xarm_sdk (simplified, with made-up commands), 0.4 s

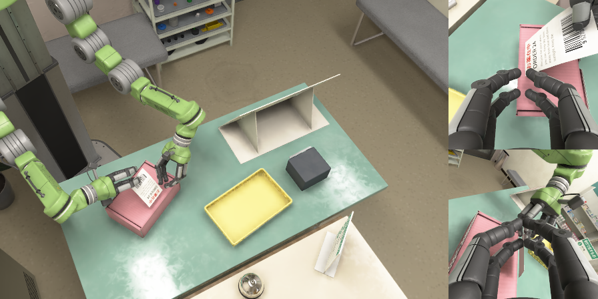R 566 -13 1045, 14 94 -31, 70 13 70, 0, tips 18 -7 146, 18 6 146, -18 7 146, -18 -6 146. L 632 60 980, 11 -63 -77, -98 -18 0, 6, tips 19 11 147, 18 -11 147, -18 -11 147, -18 11 147. Base. Camera 1200 -339 2266, -33 41 -85, 75 66 3
right.set_servo_cartesian([565.5, -13.3, 1045.0, 113.9, -39.8, 155.5])
right.set_gripper_position(0)
right.move_thumb(18.4, -7.2, 145.5)
right.move_index(18.4, 6.1, 145.7)
right.move_middle(-18.4, 6.9, 146.1)
right.move_ring(-18.4, -6.0, 146.1)
left.set_servo_cartesian([632.5, 59.7, 979.8, 180.0, -40.1, -79.8])
left.set_gripper_position(39)
left.move_thumb(18.5, 10.9, 146.6)
left.move_index(18.4, -10.9, 146.8)
left.move_middle(-18.4, -11.5, 147.0)
left.move_ring(-18.4, 11.0, 146.6)
base.move(0.0, 0.0, 0.0)

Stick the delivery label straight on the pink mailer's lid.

right.set_servo_cartesian([567.7, -10.1, 1044.8, 113.6, -39.7, 155.3])
right.move_thumb(18.3, -5.3, 144.7)
right.move_index(18.4, 3.8, 144.6)
right.move_middle(-18.4, 2.9, 144.3)
right.move_ring(-18.4, -2.2, 144.3)
left.set_servo_cartesian([632.0, 59.3, 980.0, 180.0, -40.1, -79.9])
left.set_gripper_position(42)
left.move_thumb(18.5, 10.7, 146.6)
left.move_index(18.4, -11.2, 146.9)
left.move_middle(-18.4, -11.1, 146.9)
left.move_ring(-18.4, 10.8, 147.2)
